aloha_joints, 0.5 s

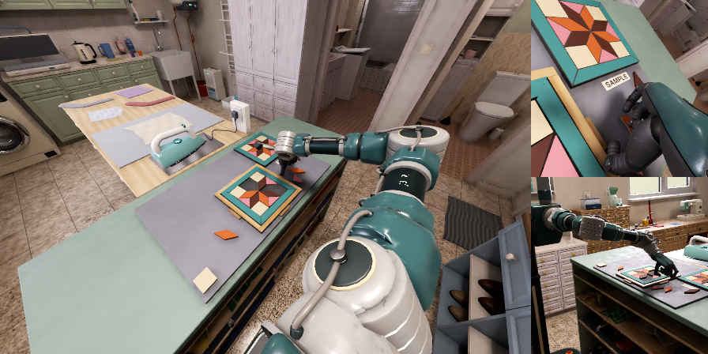R joints 50 91 -67 101 49 -65 85, 439 -560 50, -2 0 -100, 48 -88 -1, 29, tips 16 16 107, 16 78 108, 6 43 74, -10 40 65, -22 40 58. Torso joints 728. Base. Head -48 44. Camera 106 -68 573, 48 -53 -70, -75 -66 0
[0.867, 1.592, -1.178, 1.759, 0.847, -1.143, 1.490, 0.31, 0.016, 0.016, 0.107, 0.016, 0.078, 0.108, 0.006, 0.043, 0.074, -0.010, 0.040, 0.065, -0.022, 0.040, 0.058, 0.728, 0.000, 0.000, 0.000, -0.844, 0.767]

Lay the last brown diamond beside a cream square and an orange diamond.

[1.000, 1.386, -1.215, 1.227, 0.881, -1.177, 1.407, 0.31, 0.016, 0.016, 0.107, 0.016, 0.078, 0.108, 0.006, 0.043, 0.074, -0.010, 0.040, 0.066, -0.021, 0.039, 0.059, 0.729, 0.000, 0.000, 0.000, -0.843, 0.767]
